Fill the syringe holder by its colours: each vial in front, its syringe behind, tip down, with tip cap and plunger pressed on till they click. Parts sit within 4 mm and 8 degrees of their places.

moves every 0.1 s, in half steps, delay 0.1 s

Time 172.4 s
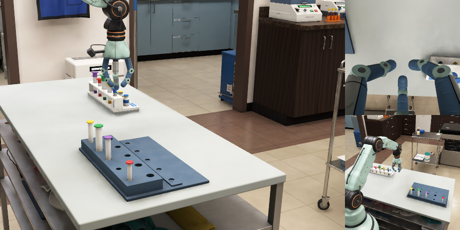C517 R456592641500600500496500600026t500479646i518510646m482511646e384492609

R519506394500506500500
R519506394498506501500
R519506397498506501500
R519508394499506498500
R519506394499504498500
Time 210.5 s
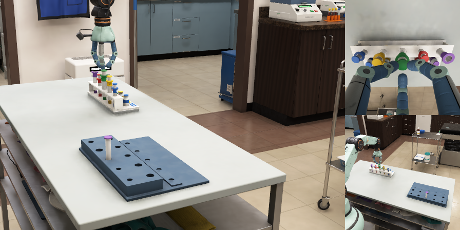C517 R436589704500600500503500600016t500485647i515508647m486508647e368502655

R500506500t500506500i495497500m505497500
R500508500t500506500i495497500m505497500
R500516500t500506499i495497499m505497499
R500522500i495497499m505497499
R499528498t500504498i495497497m505497497
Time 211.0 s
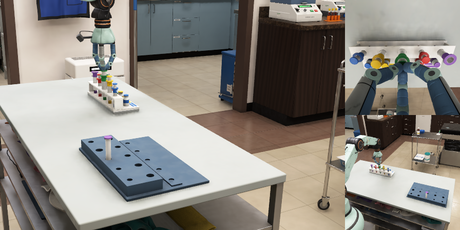C517 R436591704500600500503500600000t500493647i508504647m493505647e369502655

R500536500t500507496i491495495m508495495
R500536500t500510495i488493493m512493493
R500532500
R501518502
R501502502
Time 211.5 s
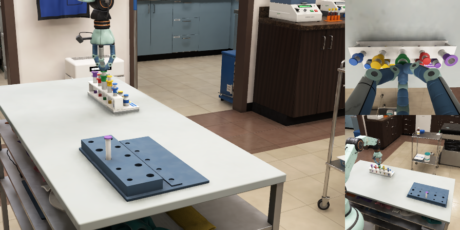C517 R435591704501600500503499600000t500495646i506504646m494504646e369502655

R501488502
R500476500t500508495m511493493
R500476500t500503497i494496495m506496495
R500484500t500493499i504502498m495502498
Rt500486500i511506500m489506500
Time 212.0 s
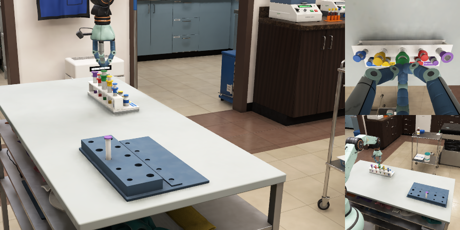C517 R435587704500600500503500600000t500493646i507504646m494504646e368501655

Rt500487501i511507501m489506501
hold
Ri504502501
R501500494t500497500i503502500m496502500
R504494475
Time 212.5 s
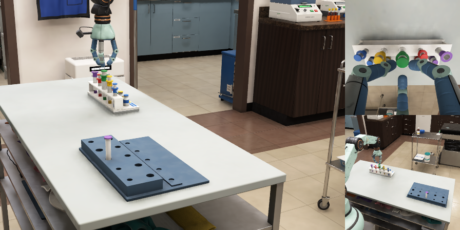C517 R436586704500600500503500600025t500479647i518510647m482510646e368501655

R508490450m498501500
R512494422
R517500401
R518502390
R518504390500502500500
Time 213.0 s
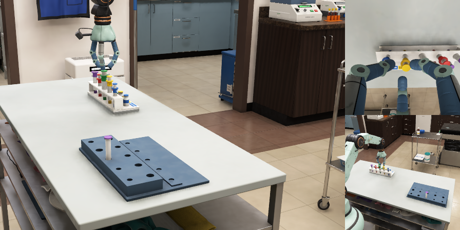C517 R439585684500600501503499600030t500477647i520512646m480511646e368494646

R518506390497504500500
R518506393497506500500
R517508391
R517508391500504500500
R518508390500504500500
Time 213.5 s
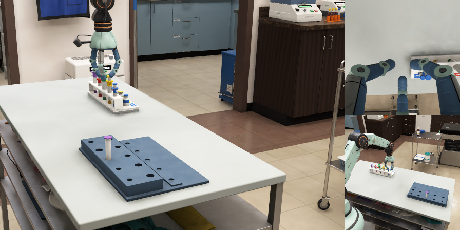C517 R443587654500600500506500600030t500477647i520512646m480511646e368488632

R518508393498504501500
R517510391497504500500
R517510391
R518508393500502500500
R518510390500504500500
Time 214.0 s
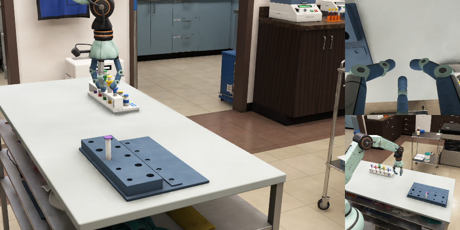C517 R448590624500600500510500600030t500477647i520512646m480511646e371487619

R518510393
R518510390497502500500
R518508393497504500500
R517510391
R517510391500502500500
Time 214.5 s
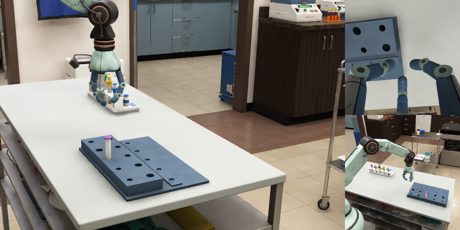C517 R453592594500600500513500599030t500477647i520512646m480511646e375491606

R517510391500502500500
R518510390497504500500
R518510393
R516510394499502498500
R515510399500504500500
